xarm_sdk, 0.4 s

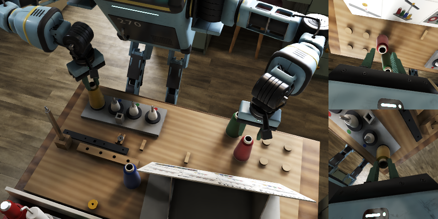R 399 -85 149, 0 0 -100, 86 -50 0, 25. L 438 467 154, 1 -2 -100, 2 -100 2, 45. Base. Camera 985 360 966, -56 -17 -81, -30 95 0
right.set_servo_cartesian([398.6, -85.3, 149.4, -179.9, 0.0, 59.9])
right.set_gripper_position(191)
left.set_servo_cartesian([437.5, 467.1, 153.5, 179.1, -0.5, 1.1])
left.set_gripper_position(347)
base.move(0.0, 0.0, 0.0)

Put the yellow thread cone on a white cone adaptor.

right.set_servo_cartesian([400.1, -85.4, 162.6, -179.9, 0.0, 60.4])
right.set_gripper_position(274)
left.set_servo_cartesian([437.4, 470.7, 130.8, 179.1, -0.5, 1.1])
base.move(-0.1, 0.0, 0.0)
